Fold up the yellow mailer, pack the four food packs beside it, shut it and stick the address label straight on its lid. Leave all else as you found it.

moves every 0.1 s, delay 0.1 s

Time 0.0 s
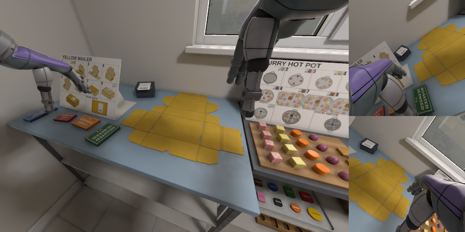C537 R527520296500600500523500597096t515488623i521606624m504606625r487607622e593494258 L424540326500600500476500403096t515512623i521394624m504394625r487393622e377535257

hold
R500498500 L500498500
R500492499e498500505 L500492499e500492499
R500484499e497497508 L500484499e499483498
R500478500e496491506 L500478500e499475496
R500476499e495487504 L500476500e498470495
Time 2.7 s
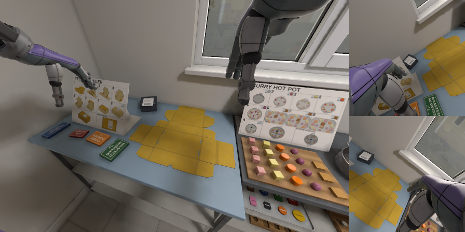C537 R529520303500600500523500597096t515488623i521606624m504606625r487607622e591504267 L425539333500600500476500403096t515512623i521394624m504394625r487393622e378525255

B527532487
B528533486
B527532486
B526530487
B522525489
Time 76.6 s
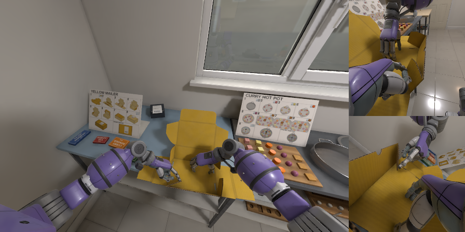C537 R535649329499600501401499516065t517504624i521584625m504585625r488586622e579588260 L489646314510590458407494465000t533422594i529387620m506460564r490462559e416595270

L481500513515496492500i500502501
L479503508515493493500i500502501
L480504503515491494500
L480505499515490495500
L481505496515490496500i499500500
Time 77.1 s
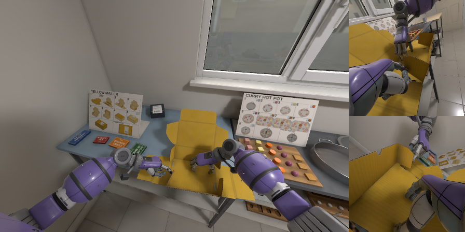C537 R535649329499600501401498517065t517504624i521584625m504585625r488586622e579588260 L479646320525596486412517456000t533422594i529390621m506460564r490462559e406594258

L483506494516490496500
L488505496511493498500
hold
hold
L501501502500500500500
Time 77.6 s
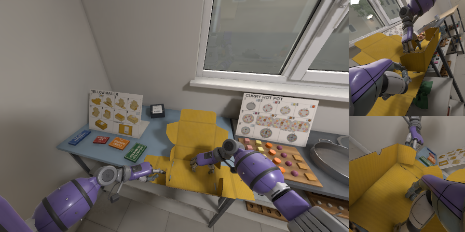C537 R535649330499600501401499517065t517504624i521584625m504585625r488586622e579588260 L472648319530595510419531450000t533422594i528390621m506460564r490462559e401593243

hold
hold
R501512497 L496502499503502496500
L489505496507505490500e505505484
R501512495499502501500 L483509494511503487500e513512474
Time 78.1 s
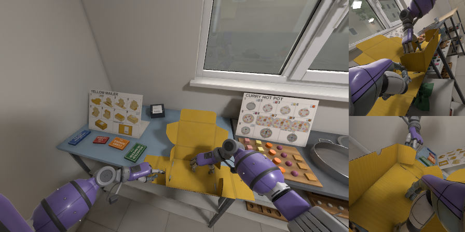C537 R535649329499600501401498517065t517504624i521584625m504585625r488586622e579588260 L471648319534593513420536453000t533422594i528390621m506460564r490462559e401593242

R500512494499503501500 L479512493513499488500
R500512493499503501500 L478514493513493490500
R500512492499503501500 L478515493511488492500
R500512491499503501500 L480516493508485493500
R500512491499503501500 L482516494507484492500
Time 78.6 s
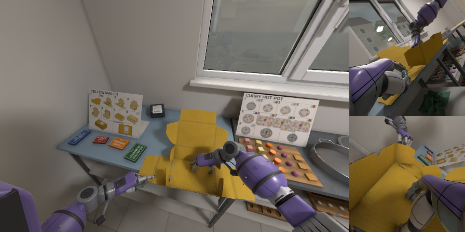C537 R535649328499600501402498522065t512505623i520584625m504585625r488586622e581589257 L460654315548579537434561456000t533422594i528390621m506460564r490462559e412600225

L484516494507485491500
R500512492498501501500 L485516495507486491500
L485516497507486491500
L485517498507485490500
L484519500507485493500
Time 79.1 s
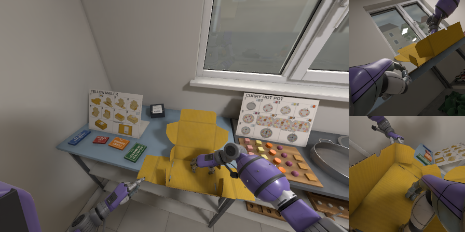C537 R535649327499600502403498525065t508505623i520584625m504586625r488586622e582590255 L452661313548566558457575450000t533422594i528390621m506460564r490462559e429606218

L484521503505484497500
L488517503502488500500
L494510502500494501500i497508504
Li495516507
Li494518508
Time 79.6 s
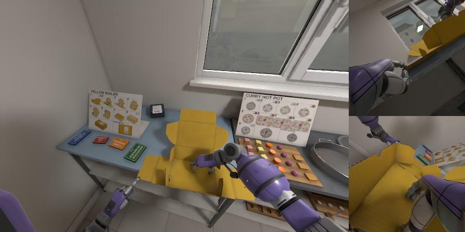C537 R535649327498600502403498525064t508506623i521585625m504586625r488586622e582590255 L445668314538556574474583451000t533422594i534376614m506460564r490462559e439609223

L498504502i493521509
L502501504497496501500i492522509
L508495507497492501500i492522510
L509485508i492523509e509497481
L506475507497501501500i493521507
L505468505497508501500i496515504
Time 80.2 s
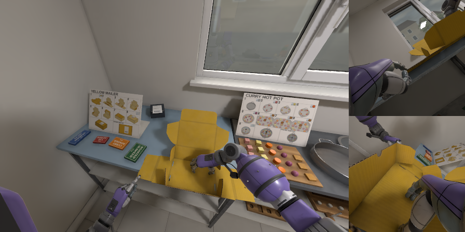C537 R535649327499600502403498525065t509506623i521585625m504586625r488586622e582590255 L448664316533556576477583449000t533422594i528389621m506460564r490462559e443609218

L507466504497512501500i500500501
L510466504497515502500i503490498
L513468504497518502500i504489497
L514472505496518503500i503492497
L515475507495517504500e458487515
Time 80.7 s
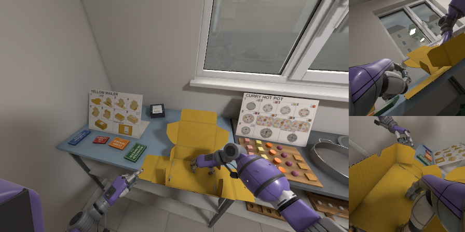C537 R535649327499600502403498525065t509506623i521585625m504586625r488586622e582590255 L453647317548561563463579451000t533422594i527394623m506460564r490462559e429604213

L517477508495517505500
L519477509494517506500
L522479507493516508500
L526479505493515510500
L530480502493512511500
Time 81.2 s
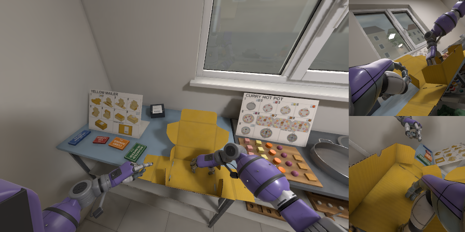C537 R535649327499600502403498525065t509506623i521585625m504586625r488586622e582590255 L463634320556573539440568458000t533422594i529390621m506460564r490462559e407596225

L532483500494511511500
L534487498494509510500e477476544
L535492497495507510500
L528496497497505507500
L515499499499502503500
